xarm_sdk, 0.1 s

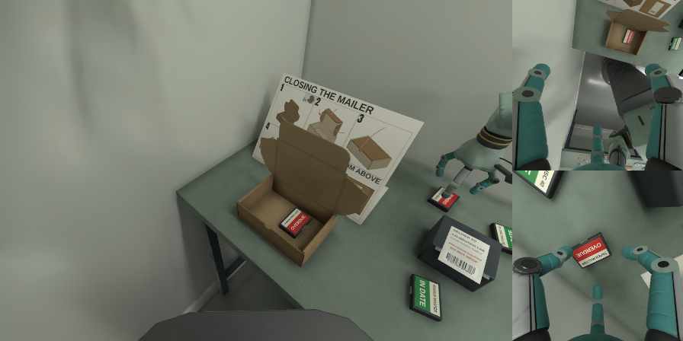R 548 -563 79, 0 1 -100, 37 93 1, 82, tips 0 -49 146, 42 24 146, -42 24 146. L 506 96 543, 0 0 -100, 0 -100 0, 142, tips 0 82 147, 71 -41 147, -71 -41 147. Base. Camera 109 -5 571, 72 -1 -69, -2 -100 0
right.set_servo_cartesian([548.5, -563.2, 79.0, 179.7, -0.2, 158.6])
right.set_gripper_position(488)
right.move_thumb(0.0, -49.1, 146.4)
right.move_index(41.7, 24.3, 146.1)
right.move_middle(-42.4, 24.4, 146.4)
left.set_servo_cartesian([506.0, 96.0, 543.2, -179.9, 0.0, 0.0])
left.set_gripper_position(850)
left.move_thumb(0.0, 82.0, 146.6)
left.move_index(71.1, -41.1, 146.5)
left.move_middle(-71.1, -41.0, 146.5)
base.move(0.0, 0.0, 0.0)

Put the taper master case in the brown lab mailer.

right.set_servo_cartesian([555.7, -572.0, 70.9, 179.9, 0.2, 157.2])
right.set_gripper_position(491)
right.move_thumb(0.0, -49.5, 146.4)
right.move_index(42.1, 24.4, 146.1)
right.move_middle(-42.7, 24.7, 146.5)
left.set_servo_cartesian([505.9, 96.3, 543.2, -180.0, 0.0, 0.0])
base.move(0.0, 0.1, 0.0)
